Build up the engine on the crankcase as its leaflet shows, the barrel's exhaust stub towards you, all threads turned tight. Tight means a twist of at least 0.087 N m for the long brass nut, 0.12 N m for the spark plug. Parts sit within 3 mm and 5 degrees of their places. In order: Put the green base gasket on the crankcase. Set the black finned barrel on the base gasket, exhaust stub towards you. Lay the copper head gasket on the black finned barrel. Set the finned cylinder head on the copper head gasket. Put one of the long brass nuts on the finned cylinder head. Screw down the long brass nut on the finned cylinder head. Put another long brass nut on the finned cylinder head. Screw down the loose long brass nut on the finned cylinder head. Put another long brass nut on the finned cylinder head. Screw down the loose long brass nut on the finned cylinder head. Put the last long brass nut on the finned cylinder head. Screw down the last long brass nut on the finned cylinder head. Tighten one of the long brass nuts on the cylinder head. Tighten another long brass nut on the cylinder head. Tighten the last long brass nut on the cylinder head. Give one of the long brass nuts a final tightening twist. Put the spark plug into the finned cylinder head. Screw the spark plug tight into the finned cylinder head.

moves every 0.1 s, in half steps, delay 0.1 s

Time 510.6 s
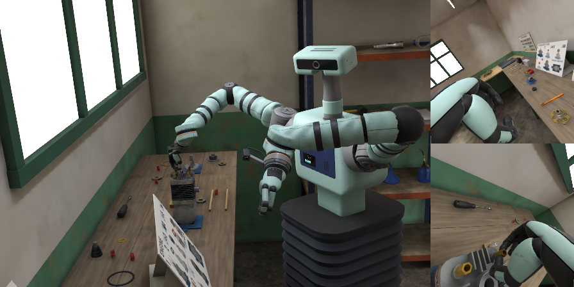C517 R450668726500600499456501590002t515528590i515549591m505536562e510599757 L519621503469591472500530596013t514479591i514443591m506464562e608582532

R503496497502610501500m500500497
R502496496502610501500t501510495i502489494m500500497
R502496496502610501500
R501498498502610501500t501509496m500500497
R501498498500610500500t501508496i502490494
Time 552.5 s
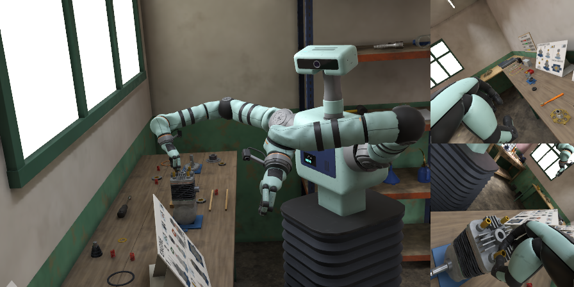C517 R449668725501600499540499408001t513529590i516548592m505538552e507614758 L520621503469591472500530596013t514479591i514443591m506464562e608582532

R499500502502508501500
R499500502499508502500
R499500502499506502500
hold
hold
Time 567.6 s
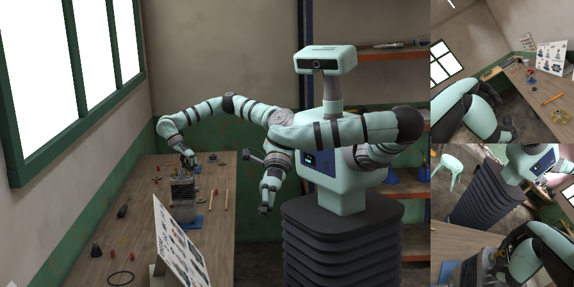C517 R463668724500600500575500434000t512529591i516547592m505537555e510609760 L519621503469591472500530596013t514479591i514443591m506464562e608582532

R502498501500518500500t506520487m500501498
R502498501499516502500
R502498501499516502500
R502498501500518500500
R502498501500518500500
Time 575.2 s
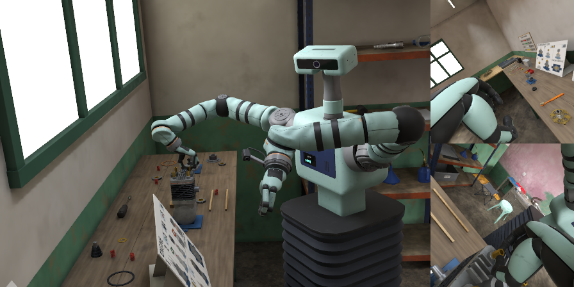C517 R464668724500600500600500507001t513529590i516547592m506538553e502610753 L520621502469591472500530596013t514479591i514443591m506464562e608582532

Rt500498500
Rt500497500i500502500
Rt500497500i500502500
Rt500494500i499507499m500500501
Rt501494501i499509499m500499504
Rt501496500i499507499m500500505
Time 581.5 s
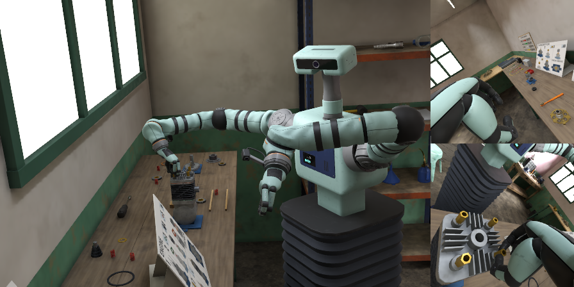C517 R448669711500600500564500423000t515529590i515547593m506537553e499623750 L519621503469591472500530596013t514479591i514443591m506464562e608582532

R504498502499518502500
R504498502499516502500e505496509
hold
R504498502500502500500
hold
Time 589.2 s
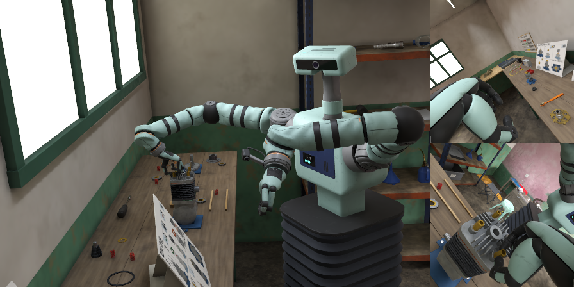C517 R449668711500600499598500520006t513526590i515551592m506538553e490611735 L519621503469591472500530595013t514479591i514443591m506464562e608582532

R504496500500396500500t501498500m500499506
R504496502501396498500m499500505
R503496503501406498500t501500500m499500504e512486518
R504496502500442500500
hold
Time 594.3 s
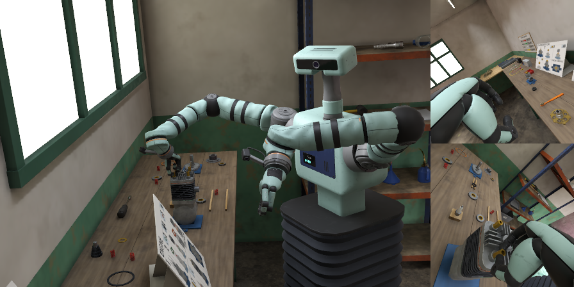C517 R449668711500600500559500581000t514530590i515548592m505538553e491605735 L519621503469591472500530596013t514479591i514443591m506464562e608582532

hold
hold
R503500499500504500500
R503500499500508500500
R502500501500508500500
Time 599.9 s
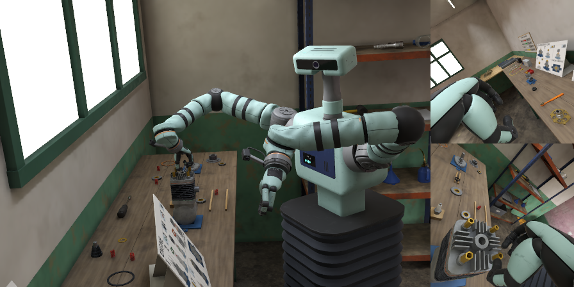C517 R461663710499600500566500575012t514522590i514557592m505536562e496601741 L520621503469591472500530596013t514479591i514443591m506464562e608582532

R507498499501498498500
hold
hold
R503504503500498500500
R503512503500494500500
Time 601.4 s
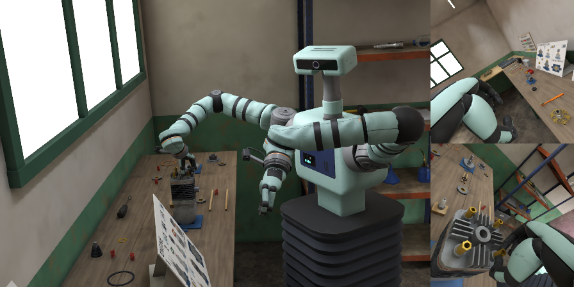C517 R463669711500600500560499580002t514527590i515548592m505536562e496603742 L519621503469591472500530596013t514479591i514443591m506464562e608582532

R502496501499502502500t501503498i501496497
Rt502510494i503488493m500500498
R502498501500506500500t503517489i504482488m500500497
R502498501500510500500t503518488i505481486
R502498501500510500500t503519488i505480486m500500497
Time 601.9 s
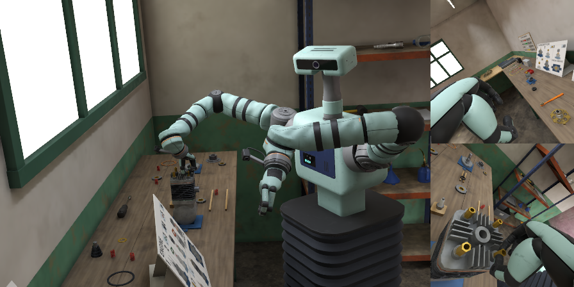C517 R463669711500600500562500579000t515529590i515547592m506536561e496603742 L519621503469591472500530596013t514479591i514443591m506464562e608582532

R500498500500510500500m500500497
R500498500500512500500
R502498501500512500500t503519487m500500497
R503498499500512500500
R501498498500510500500
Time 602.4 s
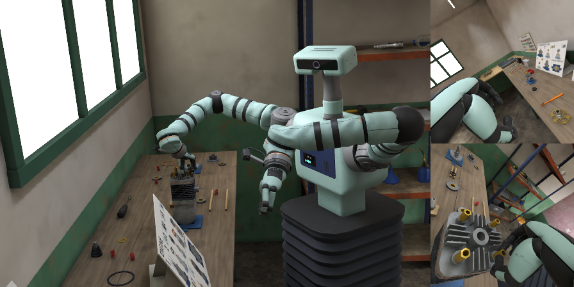C517 R463669711500600500570500572000t514529591i515547592m506536557e496604742 L519621503469591472500530596013t514479591i514443591m506464562e608582532

R501498498500506500500t504520487i505480485m500500498
hold
hold
R503498499499504502500m500501499
R501498498499508502500
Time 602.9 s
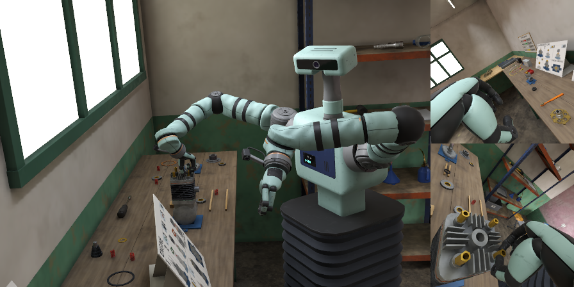C517 R463669711500600501573499568000t514529591i515547592m506536554e495604742 L519621503469591472500530596013t514479591i514443591m506464562e608582532

R501498498500508500500
R501498498500506500500
R501498498498508499500
R501498498498508499500
R503498499499508502500
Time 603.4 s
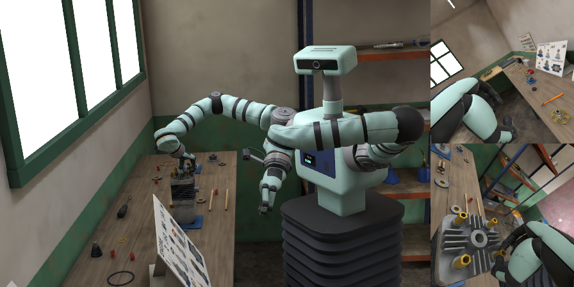C517 R463669711501600500578499563000t513529591i515547593m506537553e495605742 L519621503469591472500530596013t514479591i514443591m506464562e608582532

R503498499499508502500
R501498498500508500500
R501498498500508500500
hold
hold
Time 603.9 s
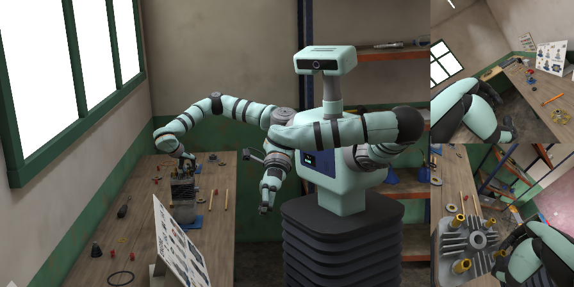C517 R463669711500600500582500558001t513529591i515547593m506537553e496605742 L519621503469591472500530596013t514479591i514443591m506464562e608582532

Rt504516491i503484489m500500499
Rt501506497i501494497m500500499
Rt500499500i500501500m500500501
Rt500498500m500500501
R502498501t500497500i499502500
Rt500497500i499502500
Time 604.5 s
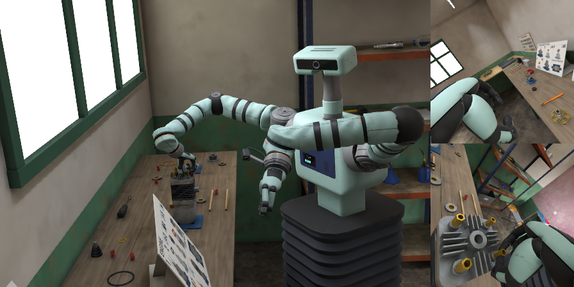C517 R463669710500600500582500557003t513528591i515549593m506537554e495605742 L519621503469591472500530596013t514479591i514443591m506464562e608582532

Rt500495500i499507499m500500501
Rt501494501i499510499m500499504
Rt501496500i499507499m500500505
Ri500503500m500500505
Ri500499500m500500505
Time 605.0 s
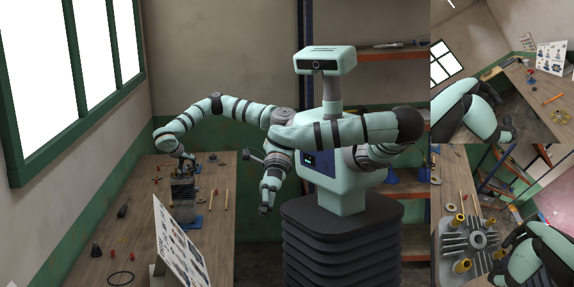C517 R463669710500600500582500557013t513522591i514558592m506537558e496605743 L519621503469591472500530596013t514479591i514443591m506464562e608582532

Rt501500500
hold
R503496499
R503494499
R502488501
R502484501
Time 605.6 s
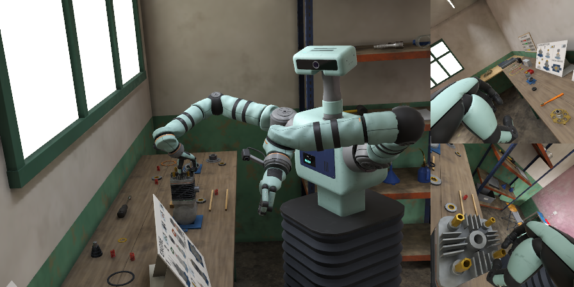C517 R463668710500600500582500557012t514522591i514557592m506536562e496605742 L519621503469591472500530596013t514479591i514443591m506464562e608582532

R502476501
R504472502
R504480502
hold
hold
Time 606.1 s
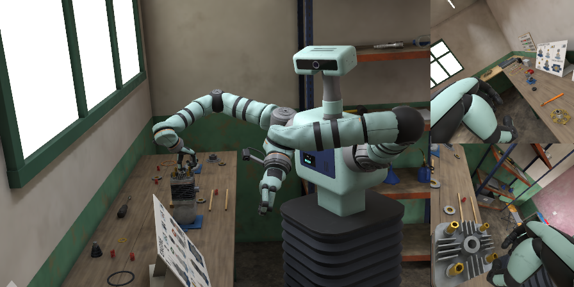C517 R463663711500600500582500557012t514522591i514557592m506536562e497602743 L519621503469591472500530596013t514479591i514443591m506464562e608582532

hold
hold
R496496505500494500500
R490496513500486500500
R483496523500478500500
R476496531502472501500
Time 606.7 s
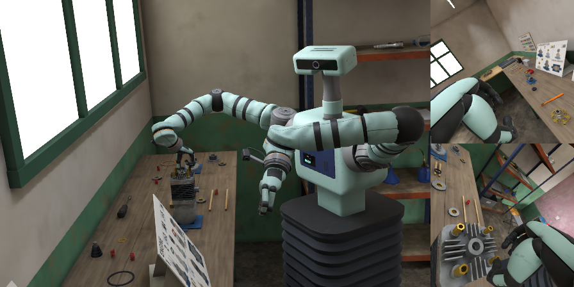C517 R461663713500600500578500563012t514522591i514557592m506536562e496602742 L519621503469591472500530596013t514479591i514443591m506464562e608582532

R472496534502468501500
R472496534500468500500
R472496534500468500500
R474496530499470502500
R481496524501476503500
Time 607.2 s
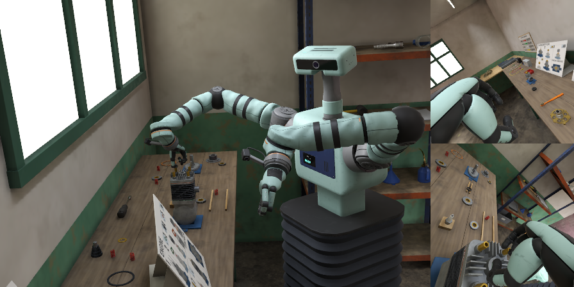C517 R453663722501600500555500583012t514522591i514557592m506536562e497599742 L519621503469591472500530596013t514479591i514443591m506464562e608582532

R488496519502482501500
R494496508
R499496502
hold
hold
R504504502499498502500
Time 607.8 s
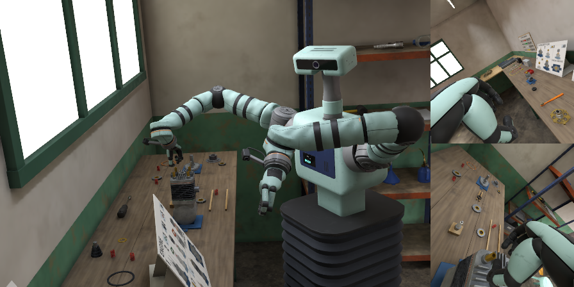C517 R450663725501600500546499589012t514522591i514557592m506536562e498599743 L519621503469591472500530596013t514479591i514443591m506464562e608582532

R504512502499496502500
R502520501500496500500
R502522501500496500500t500503500i500497500
R502516501t501505500i501495500
R504508502i501495500
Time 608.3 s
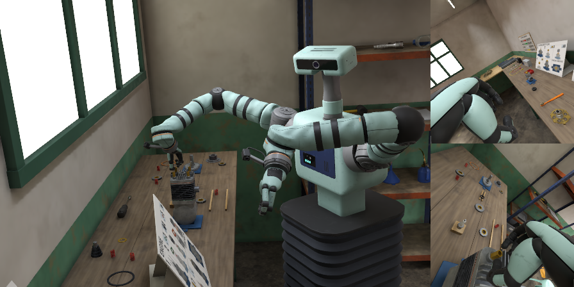C517 R450667725500600500544500590012t514522591i514556592m506536562e497601743 L519621503469591472500530596013t514479591i514443591m506464562e608582532

R502502501t500503500i501495500
R502498501500502500500t500502500i501495500
Ri501495500
Rt500502500i500495500
Rt500502500i500500499
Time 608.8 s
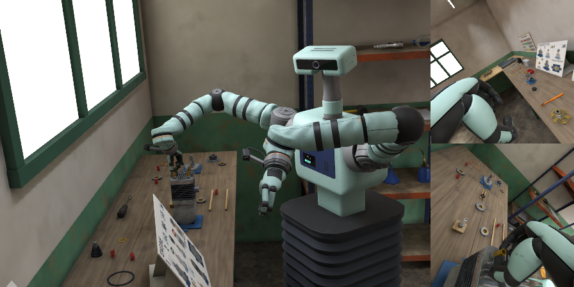C517 R450669725500600500544500590003t515527591i516549592m506536562e497602743 L519621503469591472500530596013t514479591i514443591m506464562e608582532

R503498499500502500500t500504499
Rt500503498i501495497
R502496501500502500500t501511494i502487493m500500498
R504496502500506500500t502517489i504480487m500500497
R503496499500510500500t502518488i504480486
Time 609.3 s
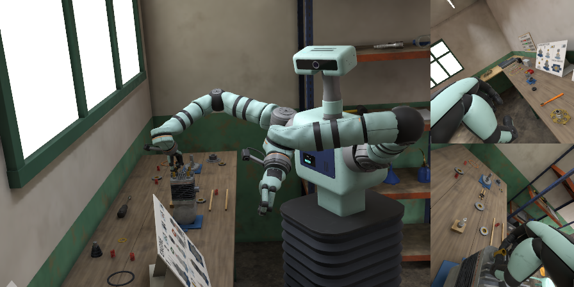C517 R450669725500600500546500589000t515529590i516548592m506537561e497602743 L519621503469591472500530596013t514479591i514443591m506464562e608582532

R503496499500510500500t503519487i504480485m500500497
R503496499500510500500m500500497
R503498499500512500500
R503498499499512502500m500500497
R503496499499512502500
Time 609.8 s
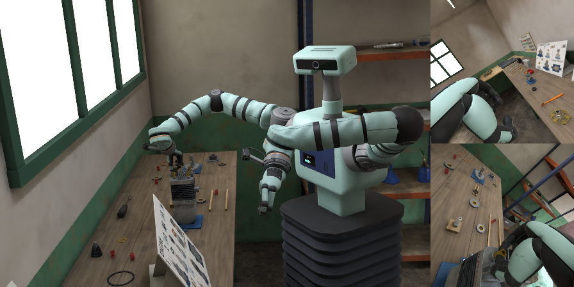C517 R450669725500600500555500583000t514529590i516547592m506537557e496602742 L519621503469591472500530596013t514479591i514443591m506464562e608582532

R503496499500510500500
R503498499500506500500t504520487m500500498
hold
hold
R503498499500504500500
R503498497500508500500m500501499
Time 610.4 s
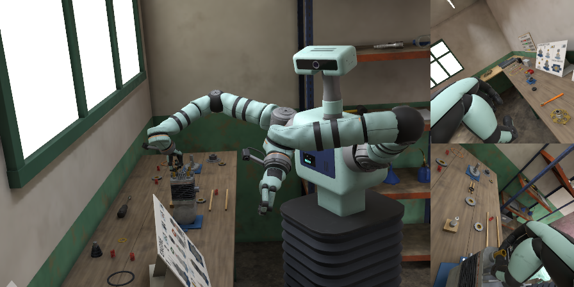C517 R450669725500600500560500580000t513529591i515547592m506537554e496603742 L519621503469591472500530596013t514479591i514443591m506464562e608582532

R503498497500508500500
R503498499500508500500
R503498499500508500500
R503498497499508502500
R503498497499508502500
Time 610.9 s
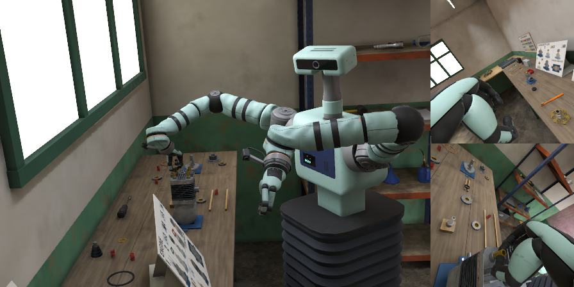C517 R450669725501600500565499576001t513529591i515547592m506538553e495603741 L519621503469591472500530596013t514479591i514443591m506464562e608582532

R503498499500508500500
R503498499500508500500
R503498497500506500500
R503498497500504500500
hold
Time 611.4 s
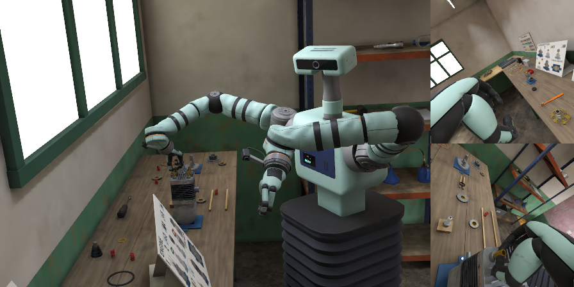C517 R450669725500600500570500572001t513529591i515547592m506538553e495603741 L519621503469591472500530596013t514479591i514443591m506464562e608582532

hold
Rt504516490i503484489
Rt501506497i501494497
R503496499t500499500i500501500
Rt500498500
Rt500497500i499502500
Rt500497500i499503500
Rt500495500i499507499m500500501
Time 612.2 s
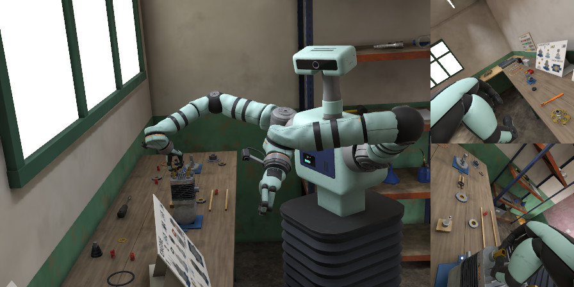C517 R450669725500600500570500571004t513527591i515549593m506538553e495603741 L519621503469591472500530596013t514479591i514443591m506464562e608582532

Rt501495500i499509499m500499505
Ri499506499m500498506
Rm500499506
Rm500500505
Ri500499500
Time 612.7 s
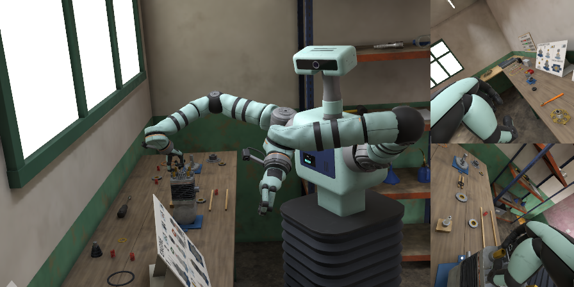C517 R450669725500600500570500571012t514522591i514557592m506536558e495603741 L519621503469591472500530596013t514479591i514443591m506464562e608582532

Rm500500503
R503496499
R503494499
R502490501
R502484501
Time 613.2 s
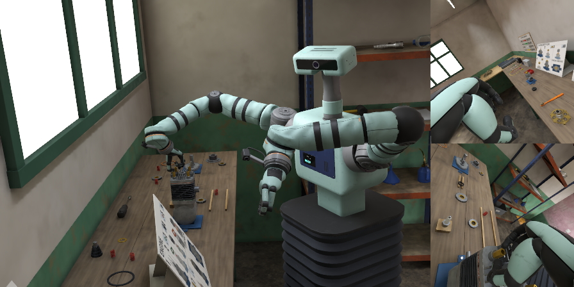C517 R450668725500600500570500571012t514522591i514557592m506536562e495603741 L519621503469591472500530596013t514479591i514443591m506464562e608582532

R502474501
R502470501
R504480500
hold
hold
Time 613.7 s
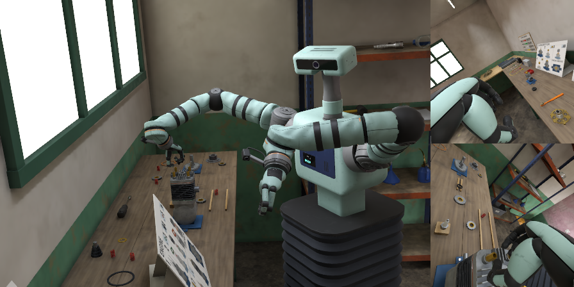C517 R450663725500600500570500571012t514522591i514557592m506536562e496601741 L519621503469591472500530596013t514479591i514443591m506464562e608582532

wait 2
R501496487500494500500
R501496472500484500500
R500496454500476500500
R500494444500470500500
R502494451500474500500
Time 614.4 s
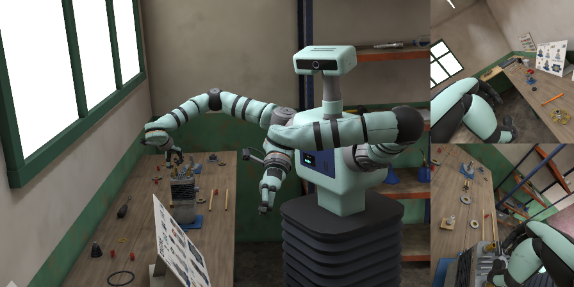C517 R450663719500600500562500578012t514522591i514557592m506536562e494600738 L519621503469591472500530595013t514479591i514443591m506464562e608582532

R502496464500482500500
R502496481
R502496496499498502500
hold
R503498503
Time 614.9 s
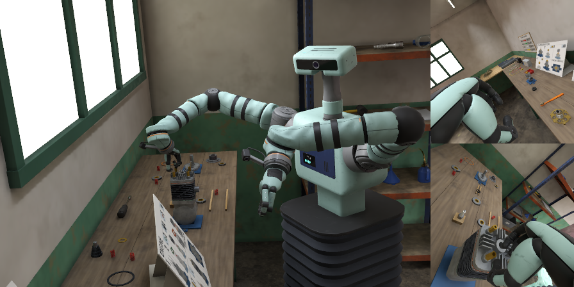C517 R449663710500600501550500586012t514522591i514557592m506536562e493599734 L519621502469591472500530596013t514479591i514443591m506464562e608582532

hold
R502504501500498500500
R501512503500496500500
R503518503500496500500
R503522503498496499500t501503500i501497500
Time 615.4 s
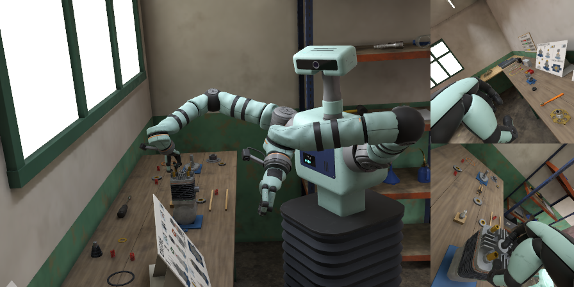C517 R449664711500600500549500587012t514522591i514557592m506536562e492600734 L519621503469591472500530596013t514479591i514443591m506464562e608582532

R503518503t501505500i501495500
R503508503500500500500
R502502501i500495500
Rt500502500i500495500
R503496499500502500500i500495500
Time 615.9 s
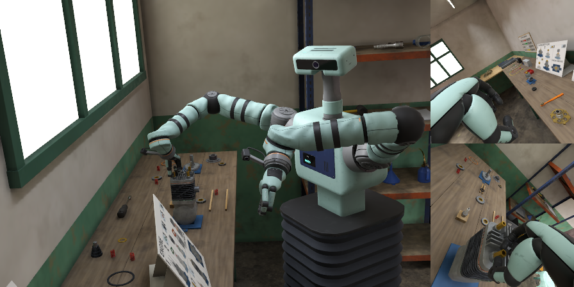C517 R449669711500600500547500588005t515526591i515552592m506536562e492602735 L519621503469591472500530596013t514479591i514443591m506464562e608582532

Rt500502500i501495500
Rt500502500i500499500
R502498501499502502500t500504500
R502498501t500506496i501492495m500500499
R502496501500502500500t501514491i503485490m500500497
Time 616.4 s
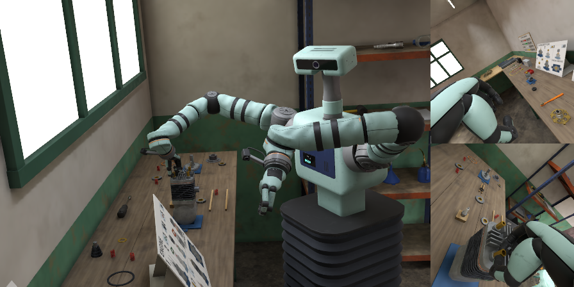C517 R449669711500600500549500587002t515528591i515548592m506536562e492602735 L519621503469591472500530596013t514479591i514443591m506464562e608582532

R504496502500506500500t503519487i505480486
R502496501500510500500m500500497
R502496501500510500500t503520487i505480485m500500497
R502496501500510500500
R502498501500512500500m500500497
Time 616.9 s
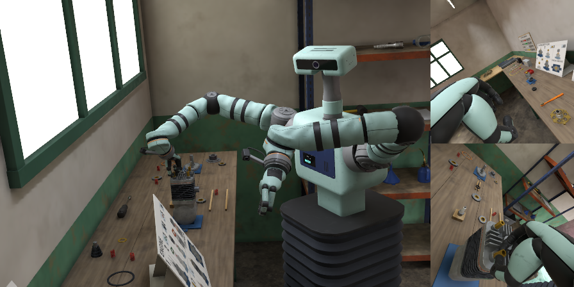C517 R449669711500600500554500584000t514529591i515547592m506536559e492603734 L519621503469591472500530596013t514479591i514443591m506464562e608582532

R503498499500512500500
R503498499500512500500
R503498499500510500500m500500497
hold
hold
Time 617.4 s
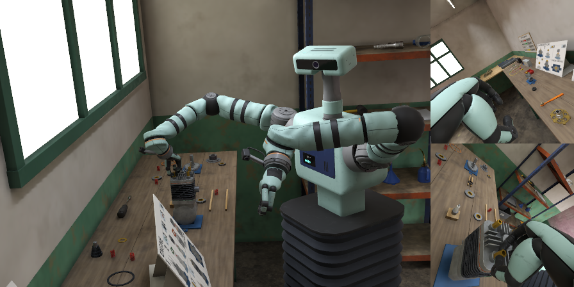C517 R449669711501600500563500578000t513529591i515547592m506536555e491603733 L519621503469591472500530595013t514479591i514443591m506464562e608582532

R503498499499504502500
R503498499499508502500m500501499
R503498499500508500500
R501498498500508500500
R501498498500508500500
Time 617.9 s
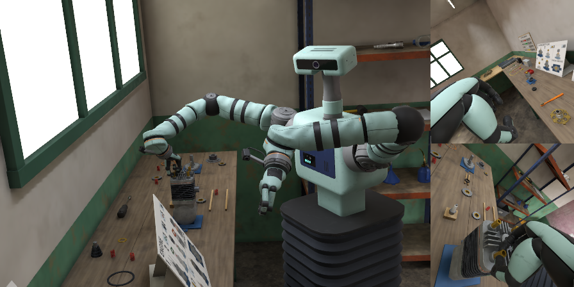C517 R449669711500600500566500575000t513529591i515547592m506537553e491604733 L519621503469591472500530596013t514479591i514443591m506464562e608582532

R503498499500508500500
R503498499500508500500
R501498498500508500500
R501498498499508502500
R503498499499506502500
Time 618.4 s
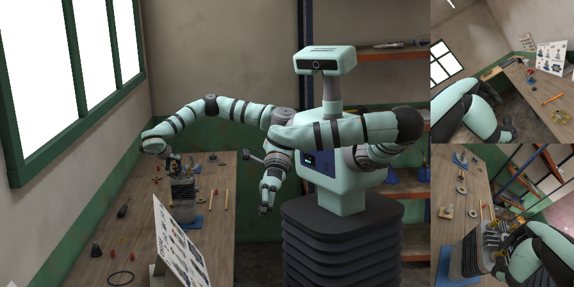C517 R449669711501600500571499570001t513529591i515547592m506537553e490604733 L519621503469591472500530596013t514479591i514443591m506464562e608582532

R503498499500504500500
hold
hold
Rt505516490i504484489
Rt502506497i501494497
Rt500499500i500501500
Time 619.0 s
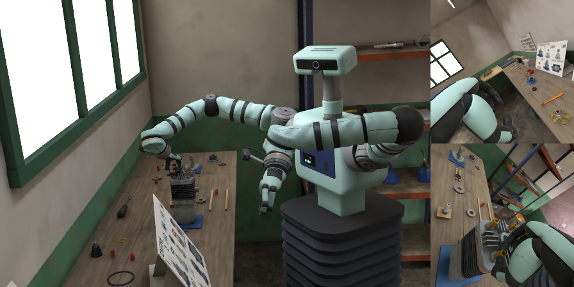C517 R449669711500600500573500568001t513529591i515547592m506537553e490605733 L519621503469591472500530596013t514479591i514443591m506464562e608582532

Rt500498500
Rt500498500i500502500
Rt500497500i500503500
R502496501t500495500i499507500m500500502
Rt501494501i499510499m500500505
Rt501496500i499507499m500498506
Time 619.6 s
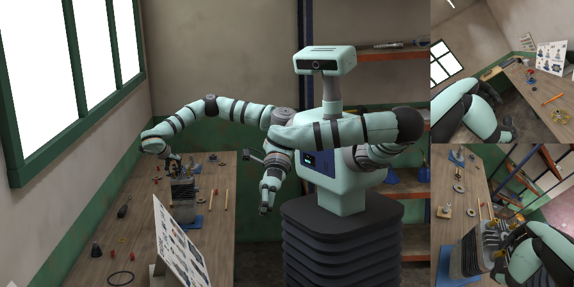C517 R449669711500600500574500568006t512525591i515551593m506537553e490605733 L519621503469591472500530596013t514479591i514443591m506464562e608582532

Ri499503499m500499506
Rt501500499m499500505
Ri500499500
hold
R503496499m500500501
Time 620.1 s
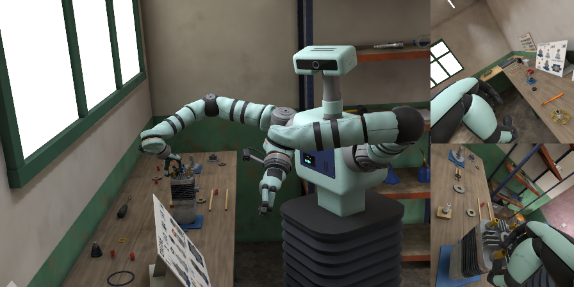C517 R449669711500600500574500568013t514522590i514557592m505536561e490605733 L519621503469591472500530596013t514479591i514443591m506464562e608582532

hold
R502494501m500500501
R504488502
R504472502
R502456501
R502456501
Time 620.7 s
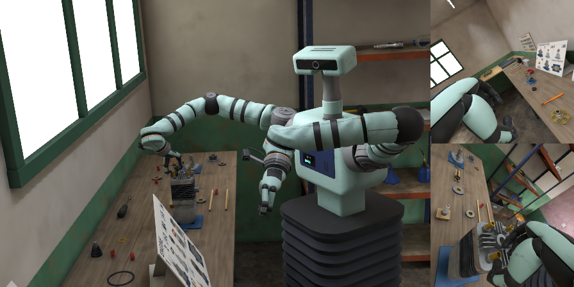C517 R449665711500600500574500568012t514522590i514557592m505536562e491603733 L519621503469591472500530596013t514479591i514443591m506464562e608582532

R502464501
R502480501
hold
hold
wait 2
R504496500t500500501i500501502m500500501
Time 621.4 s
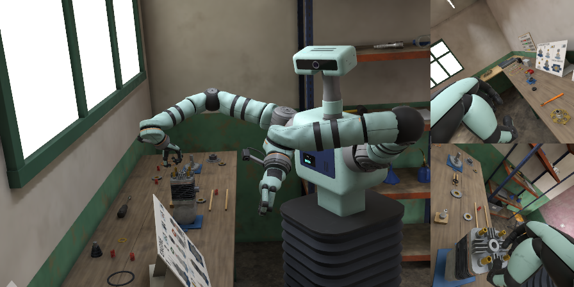C517 R449659711500600500574500568012t514522590i514557592m505536562e492599732 L519621503469591472500530596013t514479591i514443591m506464562e608582532

Rt501495507i499508508m500501510
Rt500483513i501519513m499511528
Rt501475513i504527511m499535540
Rt499473506i504522505m500546533
Rt498481501i505513500m501543517
